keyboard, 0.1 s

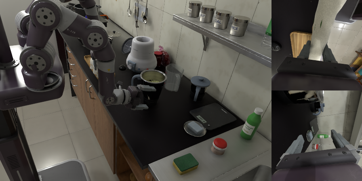R 99 608 824, 85 31 42, 28 -95 14, 94. L -208 691 1257, -1 100 0, -91 -1 -42, 42. Base. Camera 789, 3 57 82, 100 -6 0

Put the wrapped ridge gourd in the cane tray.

R> w1 L> w1 x5
